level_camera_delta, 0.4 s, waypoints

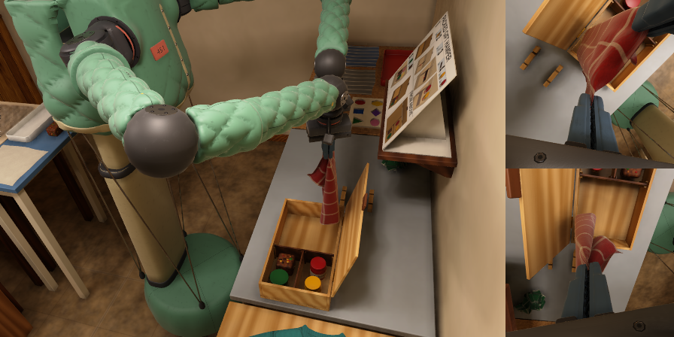R 140 743 904, 2 99 10, -100 2 -8, 2. L 154 743 1002, -2 99 -10, -98 -4 -21, 2. Base. Camera 1129, -6 65 76, 100 10 0

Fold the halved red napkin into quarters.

R504537448500509500503 L512536447500509499502 B500500500
